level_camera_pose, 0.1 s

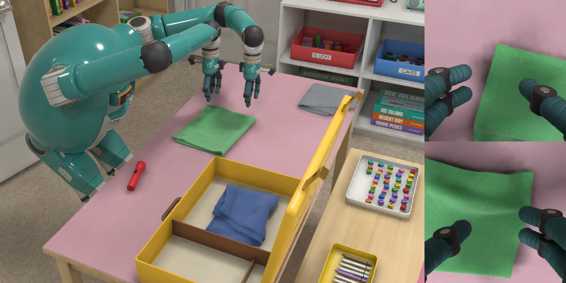R -15 880 1547, 1 100 -1, 33 1 94, 44, tips 0 -31 145, 12 30 147, -12 30 146. L 123 887 1520, 0 100 0, -32 0 -95, 44, tips 0 31 145, 12 -30 147, -12 -30 147. Base. Camera 978, -1 58 82, 100 1 0
R496720637501600499533501594044t500500500i500500500m500500500 L531722630500600500468500405044t500500500i500500500m500500500 B500500500

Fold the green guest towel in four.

R499725641501600499541500591044 L530726630500600500459500409044
